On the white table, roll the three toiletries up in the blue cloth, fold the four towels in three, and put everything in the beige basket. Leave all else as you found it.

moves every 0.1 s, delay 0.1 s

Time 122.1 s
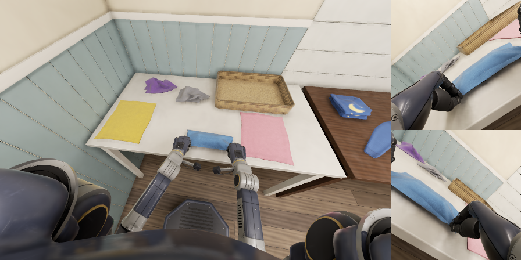C555 R548654323502591541510459591000t515545625i522550626m504550627r487547622l472549610e534618201 L492654332512591539480541411000t513458624i522455624m504449626r487453622l472451609e441622221 E508555

R500504502 L501503502498500500500
R500502501 L500501501
hold
hold
hold
R500499497 L499499497
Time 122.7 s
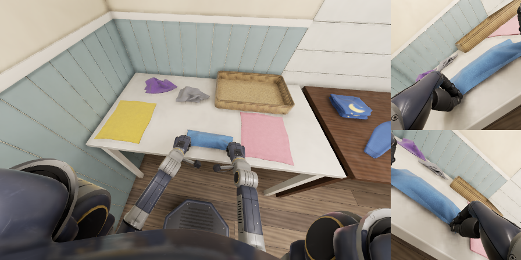C555 R548656324501592538510462592000t515545625i522550626m504550627r487547622l472549610e535619203 L493656333512593536480537409000t513458624i522455624m504449626r487453622l472451609e442623224 E508555

R500498495499500500500t502514495i499493497m500496497r500503500l500503500 L499498495t503487495i498504498m500503498r500497500l500497500
R500497494t501500498i500504500m500505498r500510501l499508500 L499497495t502499498i499495500m500496499r500489501l499491500
R500498494t500487500i500510500m500514501r500514500l499514501 L499498495t502509500i499484502m500490499r500486500l499489500
Rt502489500i500512501m500508501r501510500l500514500 L499499496t502511501i500486501m500490500l500488500
Rt501490500i500511500m500507500r500507499l501508499 Li499489500r500493500l501493500
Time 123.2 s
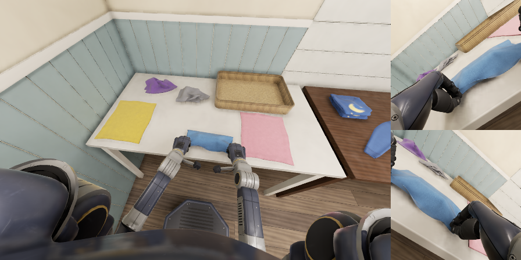C555 R548655321501593537510463592003t514538625i522555626m504559626r487558622l471560610e534618202 L492655331512593536480537409004t514462623i522445625m504442625r487442622l471441609e441622222 E508555

Ri499505500 Lr500497500l501496500
Ri499501499r500502500 Lt500501500i500498500
Ll500499500
R500499499
hold
R500496496 L498496496
